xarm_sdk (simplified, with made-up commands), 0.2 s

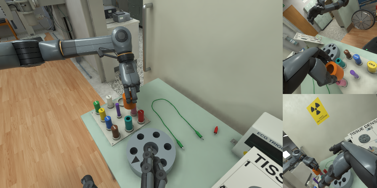R 492 -121 280, 11 95 -29, 99 -9 11, 96, tips 17 -13 122, 29 106 123, 6 107 125, -18 107 121. L 613 189 154, 1 2 -100, 9 100 2, 45, tips 16 -15 124, 26 -76 125, 6 -77 125, -13 -42 57. Base. Camera 489 -230 554, 29 68 -67, 91 -41 -2
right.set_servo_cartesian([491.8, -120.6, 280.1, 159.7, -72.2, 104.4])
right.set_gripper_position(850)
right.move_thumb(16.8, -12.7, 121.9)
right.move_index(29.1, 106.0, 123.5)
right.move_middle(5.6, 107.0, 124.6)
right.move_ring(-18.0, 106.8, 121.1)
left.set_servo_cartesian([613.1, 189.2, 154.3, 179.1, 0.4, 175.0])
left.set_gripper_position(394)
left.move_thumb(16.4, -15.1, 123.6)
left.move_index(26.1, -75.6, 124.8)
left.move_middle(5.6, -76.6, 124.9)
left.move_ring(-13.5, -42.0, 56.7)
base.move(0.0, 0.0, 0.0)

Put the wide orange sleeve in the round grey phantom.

right.set_servo_cartesian([491.2, -120.6, 280.5, 159.6, -72.2, 104.5])
left.set_servo_cartesian([613.9, 135.2, 154.2, 179.3, 0.5, 175.0])
left.set_gripper_position(266)
left.move_thumb(20.2, -52.8, 112.4)
left.move_index(24.2, -56.2, 120.5)
left.move_middle(5.6, -56.0, 118.5)
left.move_ring(-13.3, -41.5, 57.0)
